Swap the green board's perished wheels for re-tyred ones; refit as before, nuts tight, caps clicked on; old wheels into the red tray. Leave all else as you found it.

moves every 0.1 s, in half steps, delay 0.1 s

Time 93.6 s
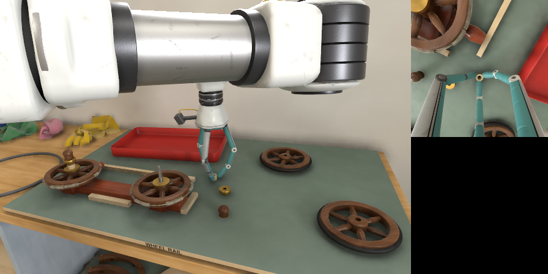C522 R501598414499600500538501593014t500486698i512507699m490506698e531508332

R498498499500502500500t500503499i494497498m505498498
R498498499500504500500t500501500i498499500m502499500
Rt500499500i501500500m499500500
R497494498t500499500i501501500m499501500
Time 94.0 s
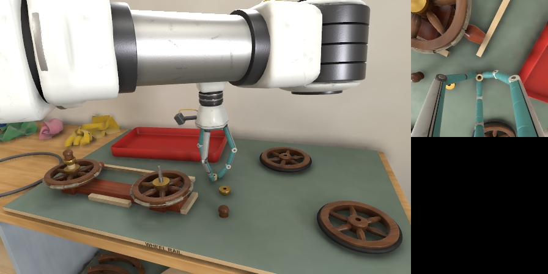C522 R501598415499600500539500592015t500485699i513507700m489506699e531509332

R497484498t500498500i502501500m498501500
R495466496t500498500i502501500m498501500
R481440486t500494500i506503500m494504500
R462418471t500488500i510506499m489507500
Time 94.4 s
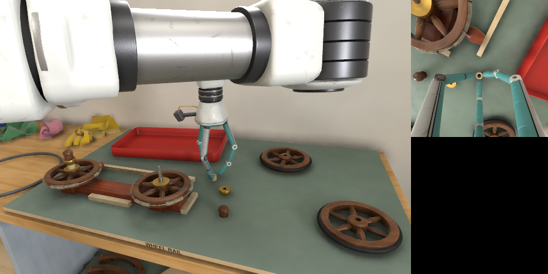C522 R501594414499600500539500592020t500482699i515509700m487507699e531508332

R441410456t500486501i512507500m486508501e508462479
R427414443t500491501
R419422435
R414428431
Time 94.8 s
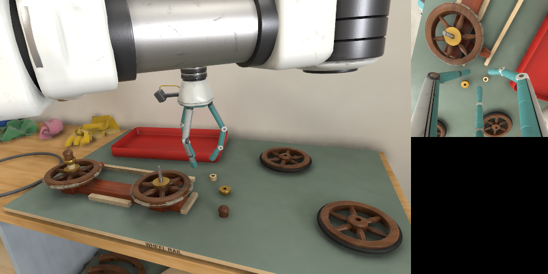C522 R491579406500600501540500592050t500468700i527516700m473516700e533501328

R411440429
R413456430
R427486441
R448514456
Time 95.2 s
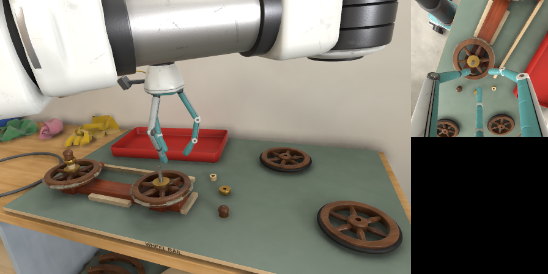C522 R475569393500600501539499592051t500468700i528516700m472516700e534498326

R471538476
R486548489e502516497
R495552496e501518496
R497552500e501520496
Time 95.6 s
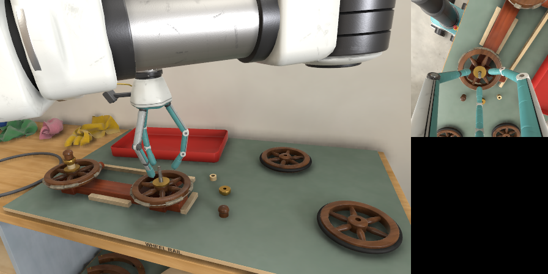C522 R470576389500600500539500592051t500468700i528516700m472516700e533500327

R498544499e502516494
R497538498
R498520499
hold
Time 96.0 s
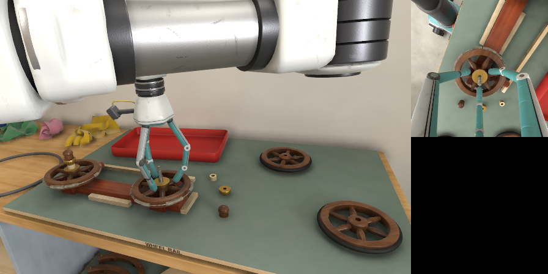C522 R470584389499600500540501592051t500468700i528516700m472516700e533502327

hold
R496498499
hold
hold
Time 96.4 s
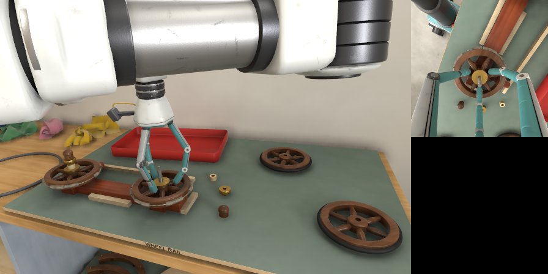C522 R470585389499600500539500592051t500468700i528516700m472516700e533503327

hold
Rt500503500i497499500m503499500
Rt500509500i492496500m508496500
R496498499t500502499i497499499m502499499
Rt500507498i492495498m508495498
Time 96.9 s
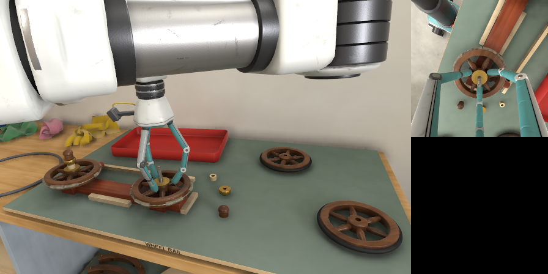C522 R470585389499600500539500592040t500474700i523514700m477513700e533503327

Rt500501500i497498500m503498500
Rt500498501
Rt500501500i499499500m501500500
Rt500506499i493496498m506496498
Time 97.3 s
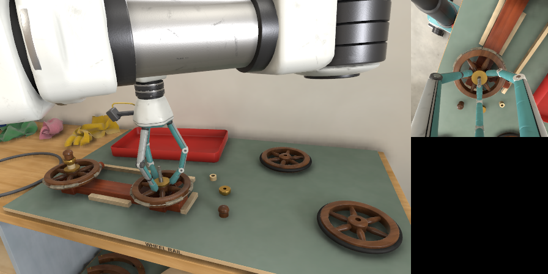C522 R470585389499600500539500592037t500473700i521512700m479512699e533503328

R498494499t500510497i489494496m511494496
R498476499i489494496
R498452499t500509498i487493497m512493497
R498430499i487494496
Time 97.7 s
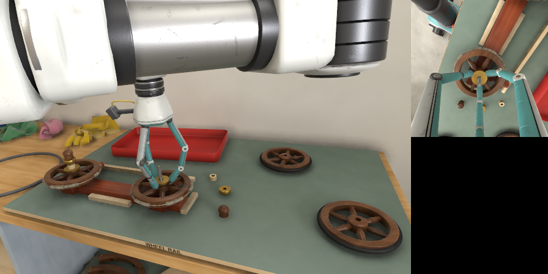C522 R470583389499600500539500592034t500476699i520511699m481512699e533503327

R501422498
R516434502m512493496
R538456506
R569488511
